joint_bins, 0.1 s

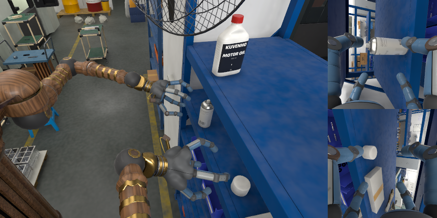R joints 39 104 -91 135 36 -85 149, 707 -45 163, 89 8 -45, 36 -74 57, 116, tips 0 -68 179, 67 0 179, 0 67 179, -67 0 179. L joints 91 84 -91 129 -128 23 -90, 717 360 134, 87 -40 -30, -50 -68 -54, 116, tips 0 68 178, 68 0 179, 0 -67 179, -68 0 179. Torso joints 754. Camera 506 -382 746, 11 75 -65, 99 -15 -1

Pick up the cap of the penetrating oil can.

126 125 118 124 112 129 128 151 128 128 128 128 128 128 128 128 128 128 128 128 127 146 113 119 137 95 116 151 128 128 128 128 128 128 128 128 128 128 128 128 129
